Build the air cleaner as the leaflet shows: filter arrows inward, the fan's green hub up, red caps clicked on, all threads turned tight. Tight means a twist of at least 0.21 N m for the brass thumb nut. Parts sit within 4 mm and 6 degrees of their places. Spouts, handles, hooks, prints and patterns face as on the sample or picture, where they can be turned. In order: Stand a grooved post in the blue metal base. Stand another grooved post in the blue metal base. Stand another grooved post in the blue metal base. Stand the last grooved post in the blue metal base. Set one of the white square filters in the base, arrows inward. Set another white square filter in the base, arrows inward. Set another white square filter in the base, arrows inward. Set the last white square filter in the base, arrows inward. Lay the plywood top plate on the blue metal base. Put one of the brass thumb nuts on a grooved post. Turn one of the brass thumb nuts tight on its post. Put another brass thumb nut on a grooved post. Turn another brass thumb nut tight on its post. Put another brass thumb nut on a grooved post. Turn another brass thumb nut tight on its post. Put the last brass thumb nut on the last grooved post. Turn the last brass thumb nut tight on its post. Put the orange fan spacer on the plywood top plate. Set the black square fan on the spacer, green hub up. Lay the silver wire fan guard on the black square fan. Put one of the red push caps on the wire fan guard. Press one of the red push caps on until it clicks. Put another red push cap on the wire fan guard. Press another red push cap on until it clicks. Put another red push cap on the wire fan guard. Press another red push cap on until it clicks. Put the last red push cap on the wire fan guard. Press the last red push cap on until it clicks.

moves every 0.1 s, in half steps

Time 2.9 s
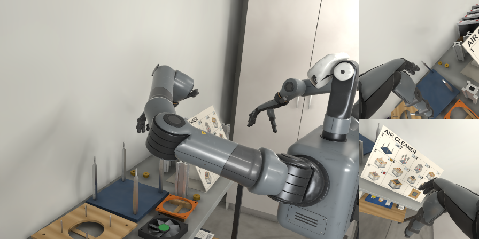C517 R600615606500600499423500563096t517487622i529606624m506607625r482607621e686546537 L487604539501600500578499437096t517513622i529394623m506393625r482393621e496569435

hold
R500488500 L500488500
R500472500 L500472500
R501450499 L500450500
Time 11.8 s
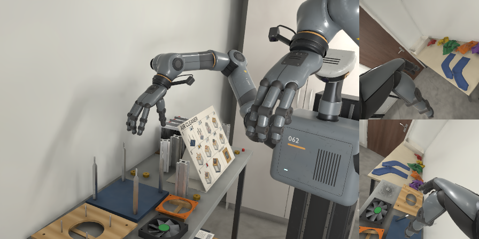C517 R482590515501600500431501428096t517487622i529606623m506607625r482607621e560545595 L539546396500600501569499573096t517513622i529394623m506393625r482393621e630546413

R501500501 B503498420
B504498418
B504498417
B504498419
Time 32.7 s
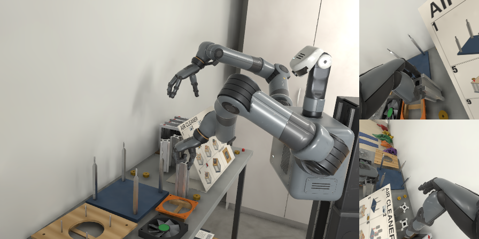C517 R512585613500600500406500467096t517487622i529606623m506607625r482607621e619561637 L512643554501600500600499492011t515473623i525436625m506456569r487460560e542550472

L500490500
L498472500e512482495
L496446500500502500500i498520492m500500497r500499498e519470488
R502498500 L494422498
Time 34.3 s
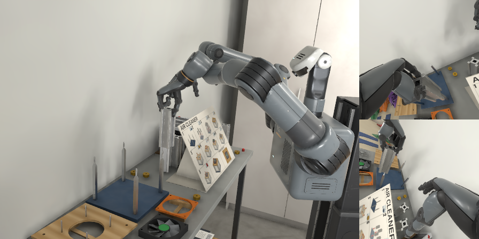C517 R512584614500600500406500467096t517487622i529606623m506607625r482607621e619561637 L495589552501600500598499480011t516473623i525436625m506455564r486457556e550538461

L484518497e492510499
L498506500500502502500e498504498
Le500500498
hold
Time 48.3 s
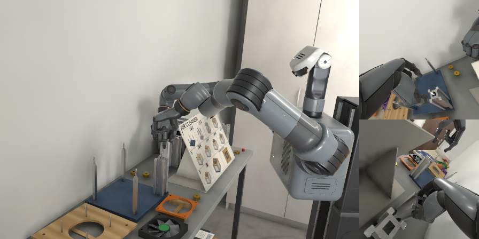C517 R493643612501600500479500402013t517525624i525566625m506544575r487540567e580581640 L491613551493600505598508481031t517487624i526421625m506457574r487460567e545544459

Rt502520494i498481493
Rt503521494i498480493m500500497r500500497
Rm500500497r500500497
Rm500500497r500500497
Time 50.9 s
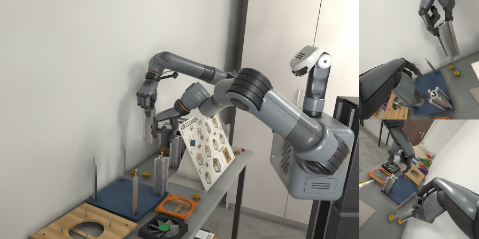C517 R475601596501600500458501409011t517527623i525564625m506545563r486543556e565572630 L491613552493600505598508481031t517487624i526421625m506457574r487460567e545544459

R426470432500526502500
R428462434500526502500
R435462437500526502500
R443466444500522502500
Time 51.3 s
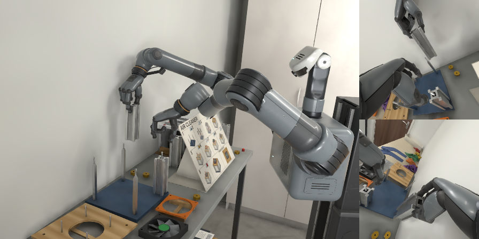C517 R457594580501600500439501421011t517527623i525564625m506545563r486543556e552570619 L490613552493600505598508481031t517487624i526421625m506457574r487460567e545544459

R459482461500514502500
R476498478500508502500
R491506493
hold
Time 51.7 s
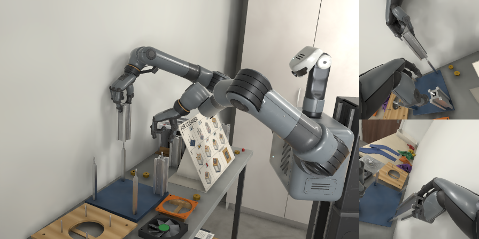C517 R450592574501600500433501425011t517527623i525564625m506545563r486543556e547569612 L490613551493600505598508481031t517487624i526421625m506457574r487460567e545544459

hold
R502496500
R502498500500502500500
R502510500
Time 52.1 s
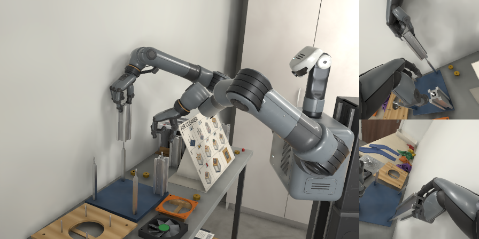C517 R451592574500600500433500426011t517527623i525564625m506545563r486543556e548569613 L491613552493600505598508481031t517487624i526421625m506457574r487460567e545545459

R502526502500502502500e509504515
R502532502
R502530502
R502526500
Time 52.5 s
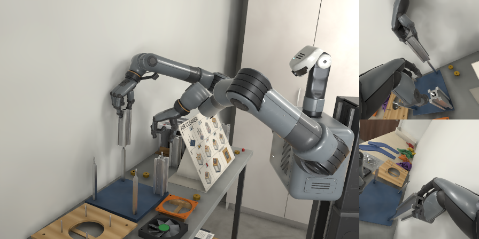C517 R451599575499600500432500426011t517527623i525564625m506545563r486543556e549571616 L491613552493600505598508481031t517487624i526421625m506457574r487460567e545544459

R502518498
R502512498
R502510500
R502510500
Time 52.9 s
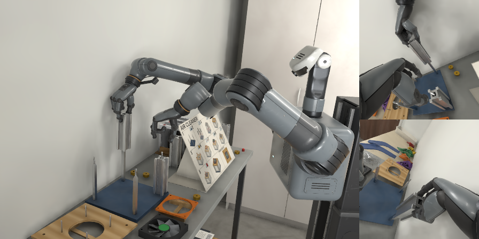C517 R451603574500600500432500426011t517527623i525564625m506545563r486543556e550573617 L491613552493600505598508481031t517487624i526421625m506457574r487460567e545544459

R500510500
R500510500
R502510498
hold
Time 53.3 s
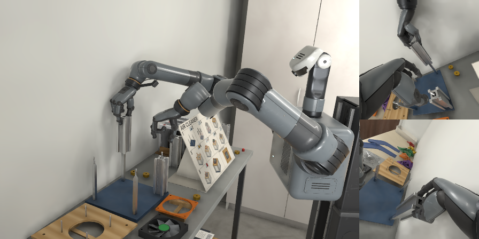C517 R451606574500600500432500426011t517527623i525564625m506545563r486543556e550574617 L491613552493600505598508481031t517487624i526421625m506457574r487460567e545544459

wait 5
R502496500
hold
hold
hold
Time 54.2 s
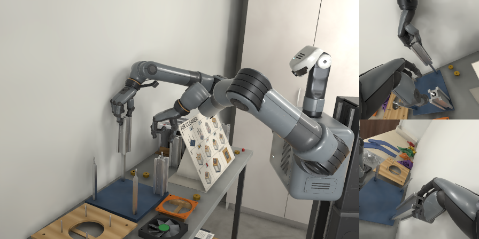C517 R451606574499600500432500426011t517527623i525564625m506545563r486543556e550574618 L491613552493600505598508481031t517487624i526421625m506457574r487460567e545544459

R502516500
R502536500
R500552500
R500562500e507516509
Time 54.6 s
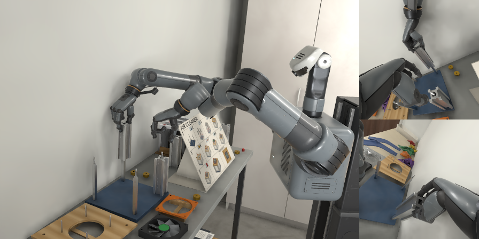C517 R451615574500600500432500426011t517527623i525564625m506545563r486543556e550577619 L491613552493600505598508481031t517487624i526421625m506457574r487460567e545544459

R502570500
R502570500
R502572500
R502570500
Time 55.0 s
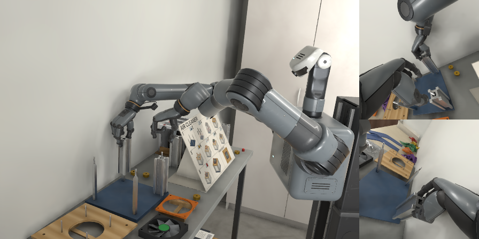C517 R451631574500600500432500426011t517527623i525564625m506545563r486543556e551582621 L491613551493600505598508481031t517487624i526421625m506457574r487460567e545544459

R500554500
R500538500
R502518500
hold
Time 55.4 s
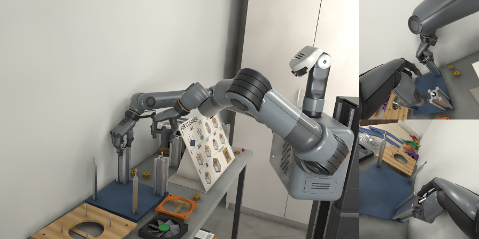C517 R451639574500600500432500426011t517527623i525564625m506545563r486543556e551586621 L490613551493600505598508481031t517487624i526421625m506457574r487460567e545544459

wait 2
Rt502511498i499490497
R502498500t500501500i500499500
Rt500499500i500501500
Rt500498500i500501500
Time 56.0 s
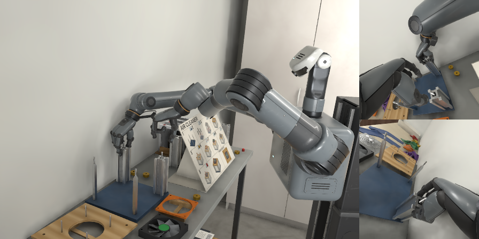C517 R451639574499600500432500426013t517525624i525566625m506545563r486543556e551586621 L491613552493600505598508481031t517487624i526421625m506457574r487460567e545544459

Rt500498500i500501500
Rt500497500i500502500
R500500500t500492500i501509500m500499504r500499504
Rt500490500i501512500m500500506r500497506
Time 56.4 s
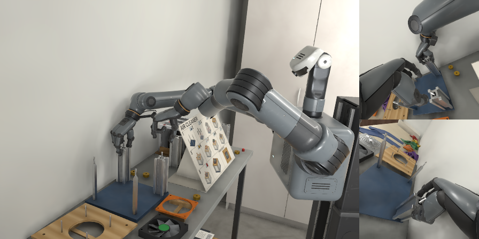C517 R451638574499600500432500426018t516522624i526569625m506544564r486543557e551586621 L491613551493600505598508481031t517487624i526421625m506457574r487460567e545544459

Rm500501507r500497507
Rm500500506r500499506
Ri500501500m500500505r500500505
Rm500499504
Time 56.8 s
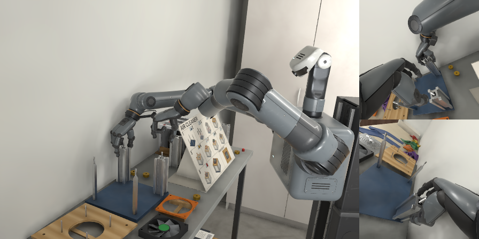C517 R451638574499600500432500426031t516514624i526579625m506544572r487540565e551586621 L491613552493600505598508481031t517487624i526421625m506457574r487460567e545544459

hold
Rm500500502
Rm500500501
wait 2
R500478500t500499500i500501500
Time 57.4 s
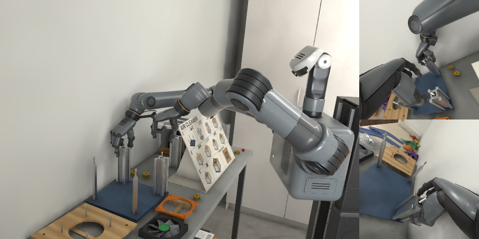C517 R451638574500600500432500426031t516514624i526579625m506544575r487540566e551586621 L491613552493600505598508481031t517487624i526421625m506457574r487460567e545544459

R502456500e502478500
R504438504e506468502
R513432511
R537434531500498500500
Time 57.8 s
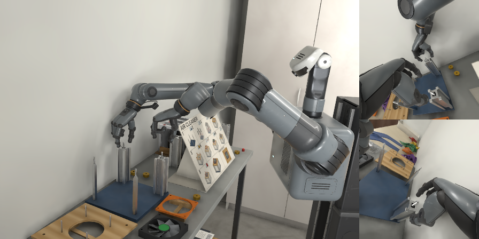C517 R452626575499600500432500426032t516513624i527580625m506544575r487540566e552580622 L491613551493600505598508481031t517487624i526421625m506457574r487460567e545544459

R558444551
R571452565500498500500
R576454566500496498500
R576454566
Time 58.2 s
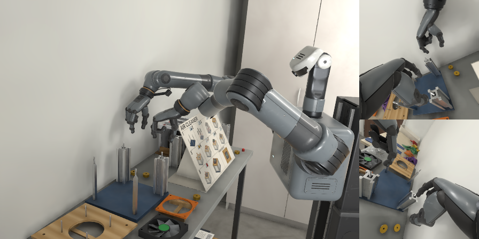C517 R466615588499600500434500425032t516513624i527580625m506544575r487540566e566576632 L491613552493600505598508481031t517487624i526421625m506457574r487460567e545544459

R573456564
R574460566500496498500
R576462568
R578466570
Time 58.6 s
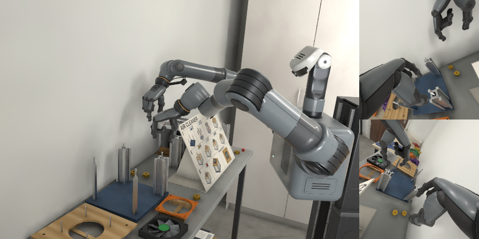C517 R482606603499600500435500424032t516513624i527580625m506544575r487540566e582571639 L491613551493600505598508481031t517487624i526421625m506457574r487460567e545544459

R580476570500496498500
R582484572
R582492572500496498500
R582496572
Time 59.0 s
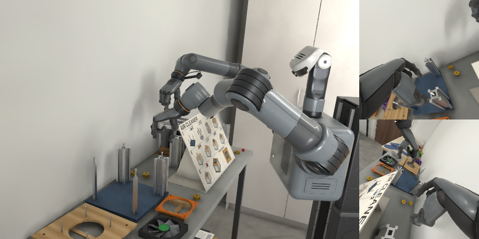C517 R500602618500600500437500422032t516513624i527580625m506544575r487540566e600567641 L491613552493600505598508481031t517487624i526421625m506457574r487460567e545544459

R580500574500498498500
R580502574500498498500
R580500574500496498500e561490489
R582500572e557498489
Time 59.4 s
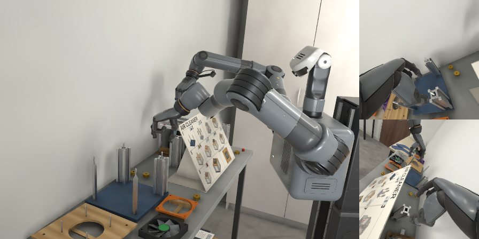C517 R515602632500600500438500422032t516513624i527580625m506544575r487540566e615563639 L491613552493600505598508481031t517487624i526421625m506457574r487460567e545544459

R580500572
R580500572500498498500
R580500572
R580500572502498498500
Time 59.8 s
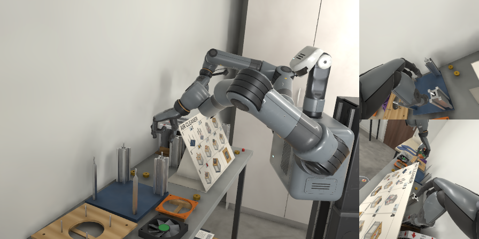C517 R535602650500600500439500420032t516513624i527580625m506544575r487540566e626563636 L491613552493600505598508481031t517487624i526421625m506457574r487460567e545544459

R580500572502498498500
R580500572500498498500
R580500572500496498500
R580500572
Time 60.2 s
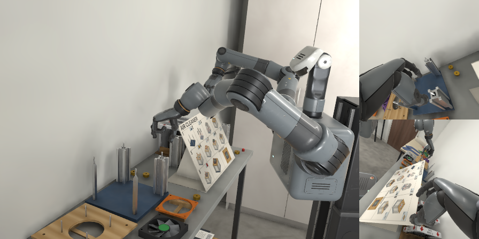C517 R553602665501600500441500419032t516513624i527580625m506544575r487540566e632563634 L491613551493600505598508481031t517487624i526421625m506457574r487460567e545544459

R580502572
R578514570500498500500
R571532562
R548562544502498498500
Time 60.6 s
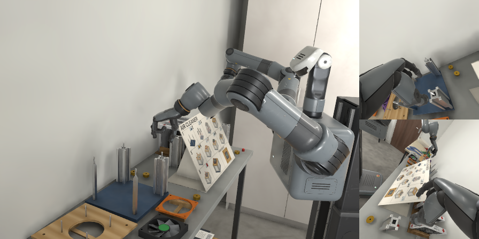C517 R569605680500600499442499418032t516513624i527580625m506544575r487540566e632564634 L491613551493600505598508481031t517487624i526421625m506457574r487460567e545544459

R526588526502496498500
R509596509
R502590502
R500570498
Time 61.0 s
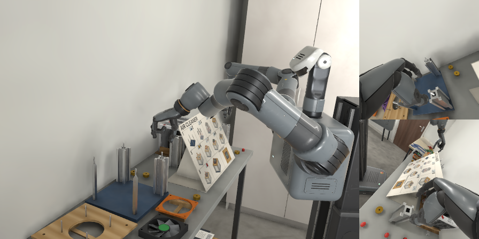C517 R573625684501600499444500417032t516513624i527580625m506544575r487540566e631565635 L491613552493600505598508481031t517487624i526421625m506457574r487460567e545544459

R500546498
R500522498
hold
hold
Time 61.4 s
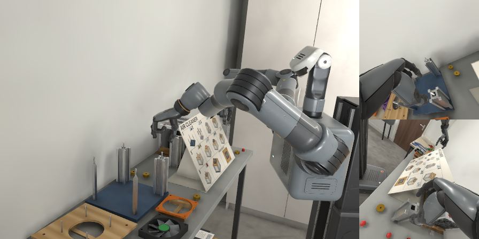C517 R573632684501600500444500417032t516513624i527580625m506544575r487540566e630566636 L491613552493600505598508481031t517487624i526421625m506457574r487460567e545544459

hold
R498514502
R498530502
R498538500
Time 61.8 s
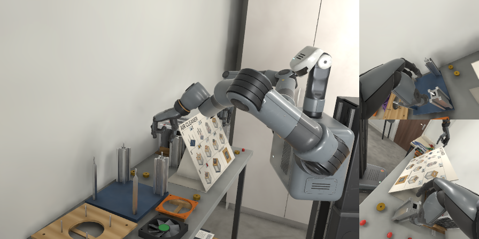C517 R573636684501600500443500418032t516513624i527580625m506544575r487540566e629566636 L491613552493600505598508481031t517487624i526421625m506457574r487460567e545544459

R498536500
R500532500
R500528500
R500516500
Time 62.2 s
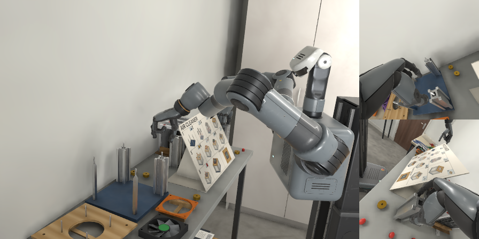C517 R572643684501600499444500417032t516513624i527580625m506544575r487540566e627567637 L491613552493600505598508481031t517487624i526421625m506457574r487460567e545544459

R500504500
hold
hold
Rt501505500i500495500
hold
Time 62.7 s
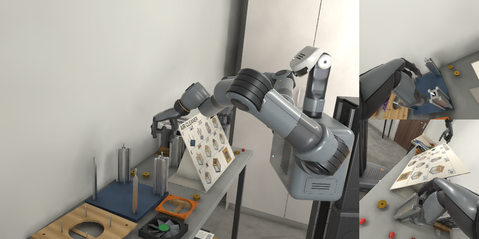C517 R572643684501600500443500418029t517515624i526578625m506544575r487540566e627567637 L491613552493600505598508481031t517487624i526421625m506457574r487460567e545544459

Ri499495500
Rt500504500i499494500
Rt500504500i500494500
Rt500504500i500494500
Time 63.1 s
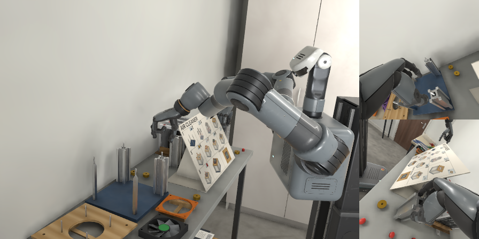C517 R572643684501600500443500418021t517520624i526571625m506544575r487540566e627567637 L491613552493600505598508481031t517487624i526421625m506457574r487460567e545544459

Rt500504500i500494500
Rt500504500i500494500
Rt500504500i500494500
Rt500505500
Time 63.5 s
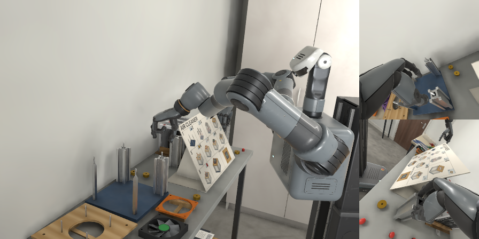C517 R572643684501600500443500418014t517523624i525565626m506544575r487540566e627567637 L491613552493600505598508481031t517487624i526421625m506457574r487460567e545544459

Rt500502500i500499500
Rt500507498i499491497m500500499r500500499
Rt501515496i499483494m500500497r500500497
Rt502521494i498477491
Rm500500497r500500497
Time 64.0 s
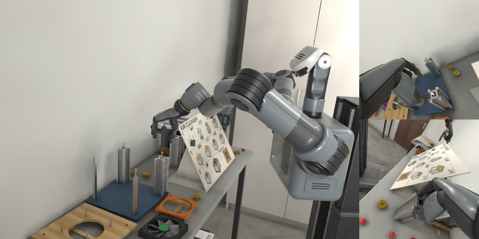C517 R572643684501600500443500418012t516525623i525563625m506544573r487540564e627567637 L491613552493600505598508481031t517487624i526421625m506457574r487460567e545544459

Rt503521494m500500497r500500497
Rt504521494m500500497
Rm500500497r500500497
hold
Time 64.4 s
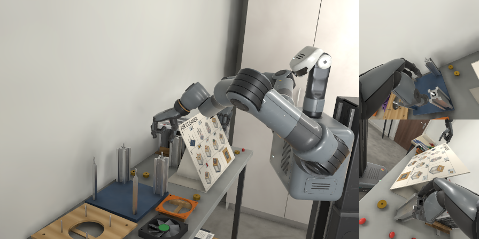C517 R572643684501600500443500418011t515526623i525563625m506544569r487540561e627567637 L491613552493600505598508481031t517487624i526421625m506457574r487460567e545544459

R500496498t505521494m500500497r500500497 L500496498
R500486498e500486500 L500486498e500486500
R500470500e498470502 L500470500e500468502
R500454500m500500497r500501499e498460500 L502458500e500458502
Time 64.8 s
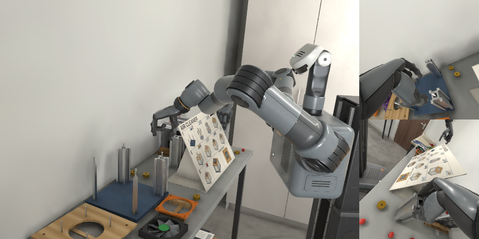C517 R572640684501600500443500418011t515526623i525563625m506544566r487540558e627564637 L490610552493600505598508481031t517487624i526421625m506457574r487460567e546541459

R502444498e504458498 L502450498e502458500
R502448498e504460498 L502452498e502460498
R500456498t505521494m500501499r500501499e500462500 L500458498e500462500
R500460498e500464502 L500462498e498462500
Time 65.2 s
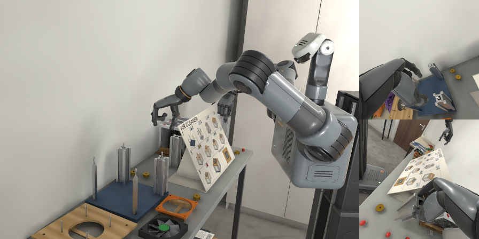C517 R572630684501600500443500418011t515526623i525563625m506544564r487541558e628555637 L491601552493600505598508481031t517487624i526421625m506457574r487460567e546532459

R500460500e500462502 L500462500e498460500
R500458498e498458500 L500460500e498458502
R500454498e498458500 L502458498e500458502
R502458498e498460500 L502460498e500460500
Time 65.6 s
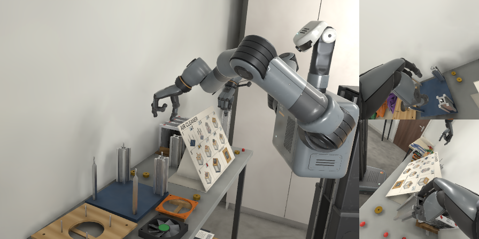C517 R572620684501600500444500417012t516526623i525563625m506545563r487542557e628546637 L491591552493600505598508481031t517487624i526421625m506457574r487460567e546523459

R502460498e498462500 L500462498e498462500
R500466498e498462502 L500468498e498464502
R500478500e496470502 L500480498e496470502
hold
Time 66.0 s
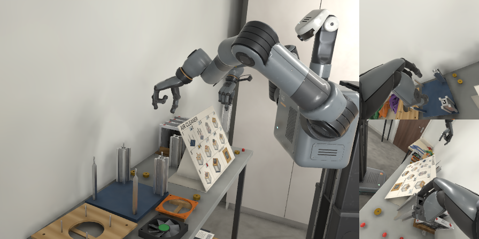C517 R572614684501600500444500417012t516526623i525563625m506545563r487542557e627538637 L491584551493600505598508481031t517487624i526421625m506457574r487460567e546515459

hold
hold
hold
hold
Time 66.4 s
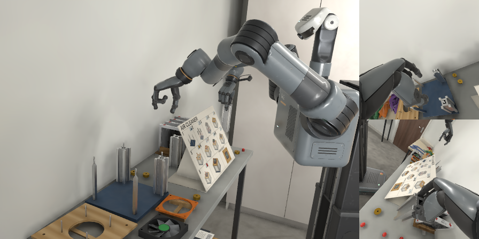C517 R572614684501600500444500417012t516525623i525563625m506545563r487542557e627538637 L491584552493600505598508481031t517487624i526421625m506457574r487460567e545515459

Rt506521494r500501500
Re490490501
Re484482499
L500500500
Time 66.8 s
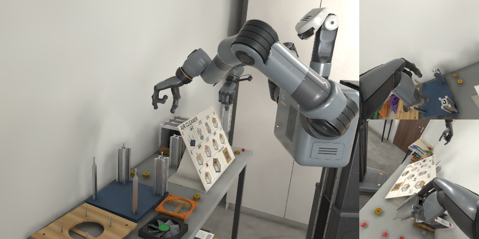C517 R573614684501600500443500418012t517525623i525563625m506545563r486543557e626536637 L491584552493600505598508481031t517487624i526421625m506457574r487460567e545515459

R498496498e486486499
Re482484499
hold
hold
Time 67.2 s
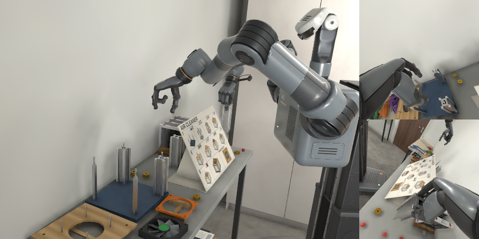C517 R572614684501600500443500417012t517525623i525563625m506545563r486543557e623534637 L491584552493600505598508481031t517487624i526421625m506457574r487460567e545515459

hold
hold
R518488499
R536478497e531500491
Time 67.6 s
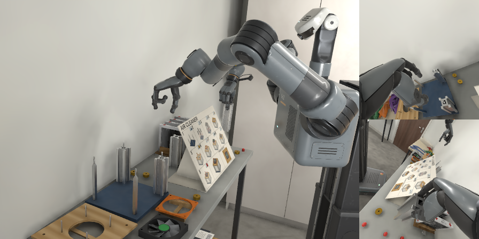C517 R575613684501600500443500418012t517525623i525563625m506545563r486543557e624534637 L490584552493600505598507481031t517487624i526421625m506457574r487460567e545515459

R554470498e549506486
R562468497e547504486
R554472498e533498487
R536480499
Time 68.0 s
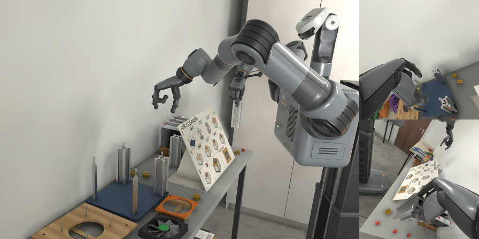C517 R586607684500600500443500418012t518525623i525563625m506545563r486543557e633534633 L491584552493600505598508481031t517487624i526421625m506457574r487460567e545515459

R516488499
hold
hold
hold
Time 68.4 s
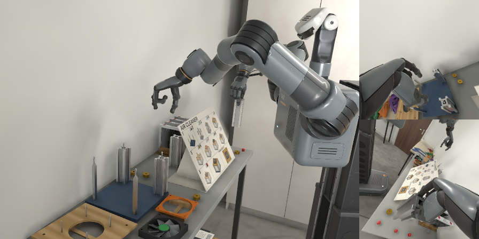C517 R587606684501600500443500418012t518525623i525563625m506545563r486543557e635533632 L490584552493600505598508481031t517487624i526421625m506457574r487460567e545515459

B500500502
B500500511
B500500526
R496498498t503521494 L498500496 B500500537
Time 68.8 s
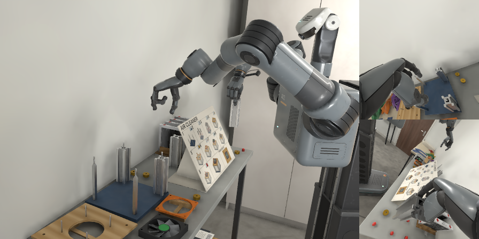C517 R580606682500600499447500415012t518525623i525563625m506545563r486543557e631533632 L490584546493600505599508485031t517487624i526421625m506457574r487460567e547515457

R494496496500498498500 L498500492 B500500534
B500500518
R504496498 L502500500
hold
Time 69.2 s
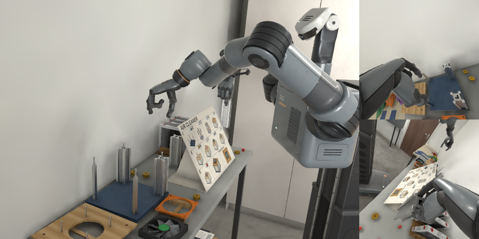C517 R570606679502600500453501412012t517525623i525563625m506545563r486543557e622533633 L487584537493600505599507491031t517487624i526421625m506457574r487460567e552515451

R508500506500502502500
hold
hold
L496500494
